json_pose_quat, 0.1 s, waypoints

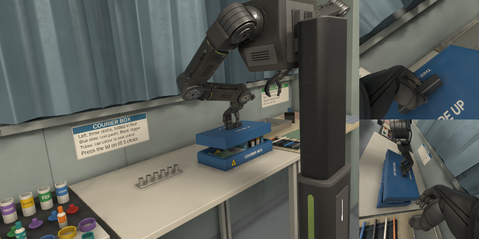R 301 -398 287, 0 1 -100, 70 72 0, 32, tips 13 17 105, 18 62 105, 4 62 105, -11 62 102, -23 63 92. L 371 -129 169, 0 -17 -99, -100 8 -2, 16, tips 12 -24 104, 18 -53 105, 3 -52 105, -11 -52 102, -24 -50 92. Base. Camera -464 921 473, 76 -63 -19, -65 -75 -10
{"right": {"position": [0.301, -0.398, 0.287], "rotation": [0.002, -0.375, -0.927, -0.002], "gripper": 0.032, "thumb": [0.013, 0.017, 0.105], "index": [0.018, 0.062, 0.105], "middle": [0.004, 0.062, 0.105], "ring": [-0.011, 0.062, 0.102], "little": [-0.023, 0.063, 0.092]}, "left": {"position": [0.371, -0.129, 0.169], "rotation": [0.056, 0.674, -0.734, 0.064], "gripper": 0.016, "thumb": [0.012, -0.024, 0.104], "index": [0.018, -0.053, 0.105], "middle": [0.003, -0.052, 0.105], "ring": [-0.011, -0.052, 0.102], "little": [-0.024, -0.050, 0.092]}, "base": [0.000, 0.000, 0.000]}

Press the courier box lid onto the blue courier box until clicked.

{"right": {"position": [0.302, -0.398, 0.286], "rotation": [0.001, -0.371, -0.929, -0.002], "thumb": [0.013, 0.017, 0.104]}, "left": {"position": [0.370, -0.130, 0.163], "rotation": [0.056, 0.668, -0.740, 0.064], "gripper": 0.001, "thumb": [0.014, -0.059, 0.087], "index": [0.017, -0.035, 0.098], "middle": [0.003, -0.044, 0.102], "ring": [-0.011, -0.048, 0.101], "little": [-0.022, -0.047, 0.091]}, "base": [0.000, -0.001, 0.000]}
